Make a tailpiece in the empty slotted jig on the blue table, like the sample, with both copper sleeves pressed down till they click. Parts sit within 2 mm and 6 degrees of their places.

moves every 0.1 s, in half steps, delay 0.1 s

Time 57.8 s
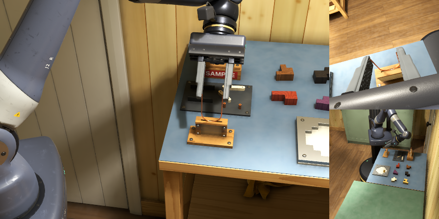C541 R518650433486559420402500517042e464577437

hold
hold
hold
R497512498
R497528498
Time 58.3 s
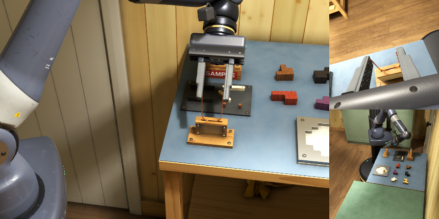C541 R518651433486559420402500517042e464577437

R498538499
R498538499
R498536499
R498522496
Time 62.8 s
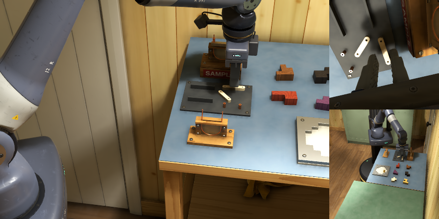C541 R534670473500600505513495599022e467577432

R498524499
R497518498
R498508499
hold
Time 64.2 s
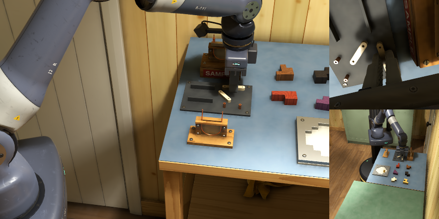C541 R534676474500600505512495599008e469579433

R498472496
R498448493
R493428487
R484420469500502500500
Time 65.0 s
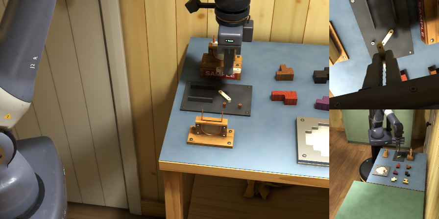C541 R528654460500600502515498599008e458568425

R460500422496504502500
R469504442
R480502464
R491500483
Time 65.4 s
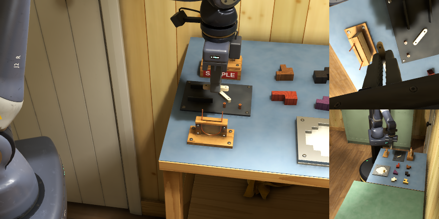C541 R520654446499600500518500598008e450561417

hold
hold
hold
hold
R496500486
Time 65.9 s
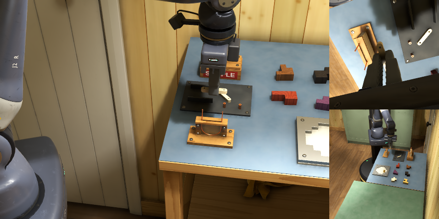C541 R520654445499600500518500598008e449561416

R494500472500498500500
R492500455
R491504447
R492508458
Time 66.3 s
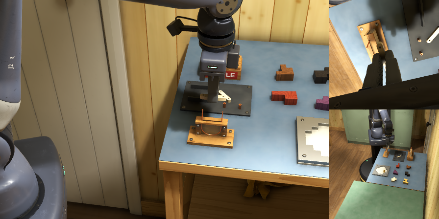C541 R519655438499600500517500599008e447560414

R496510476
R497510490
R500508497
R498508499
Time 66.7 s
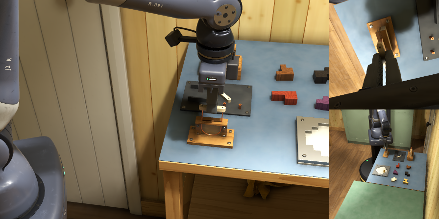C541 R518657433499600500517500599008e447559412

R498506499
R498502499
hold
hold
R498510499
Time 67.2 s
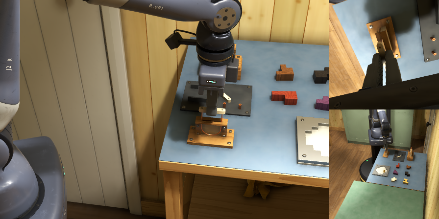C541 R518658433499600500517500599008e447560412

R497520500
R497524500
R497524500
R498518499
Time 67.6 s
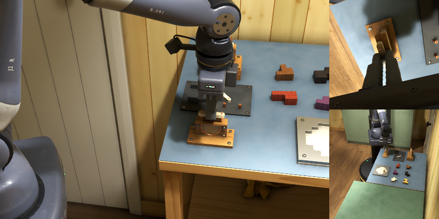C541 R518662433499600500517500599008e449560413

R498512499
hold
hold
R498500499500500500514
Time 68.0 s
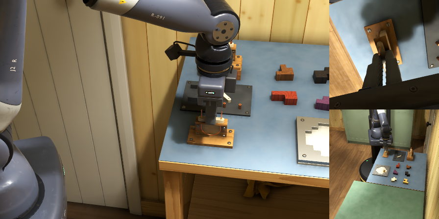C541 R518665433499600500517500599008e450561413

hold
hold
hold
R500498500
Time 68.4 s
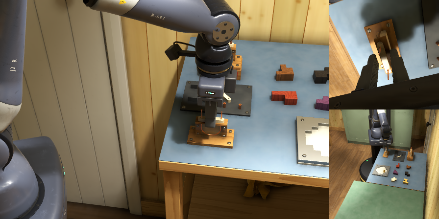C541 R518665433499600500517500599022e450561413

R500486500
R502470501
R506452515501502498500
R512446530500510500491
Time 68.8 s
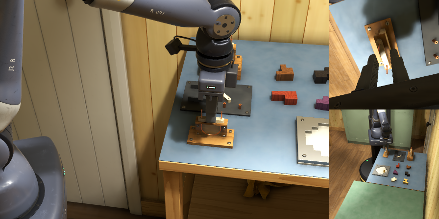C541 R518660434499600500517500599022e449560413

R514464537500532500500
R517486539498556499500
R515498535498570499500
R514502531500574500500
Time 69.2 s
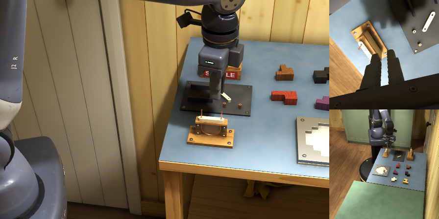C541 R521654442500600499545501589013e449561415

R512506530500574500500
R513510528501574498500
R511514524501574498500
R510518523500574500500
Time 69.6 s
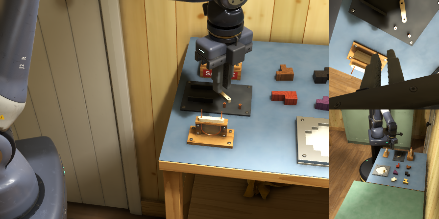C541 R524656449500600500586500551013e453563419

R508524519500574500500
R506530515500570497500
R504538511500560497500
R501544508500548500500
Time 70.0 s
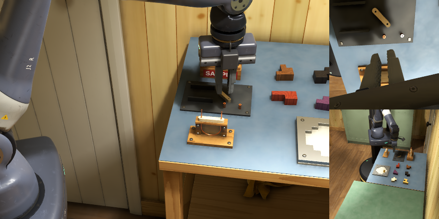C541 R526662453500600500600500500013e457566422

R502538504500528500500
R500526500
R498512499
R498504499500500500500
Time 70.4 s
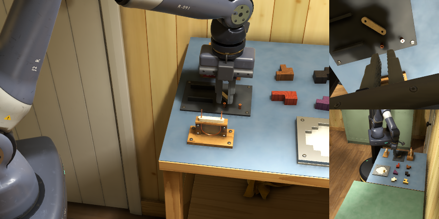C541 R527670454500600499599500483013e460569424

hold
hold
R499504502501500498500
R499512507
R499520507503500500500
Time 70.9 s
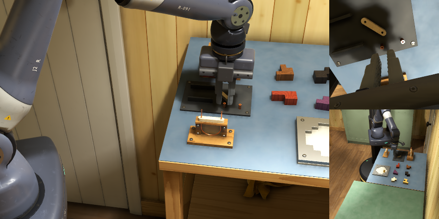C541 R527670455500600500598500483013e461569424

R500522503
R500516500501500498500
R500508500
R498502499
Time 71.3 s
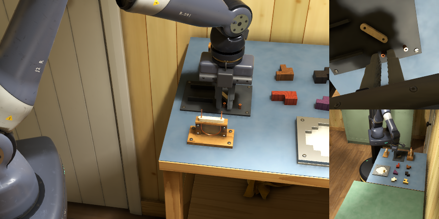C541 R527675456500600501598500483013e462571425

hold
R498498499500500500487
hold
hold
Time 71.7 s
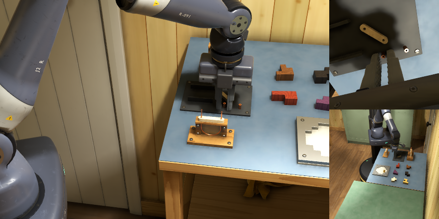C541 R527675456500600501598500483008e462571425

hold
hold
hold
R498488499
R498474499
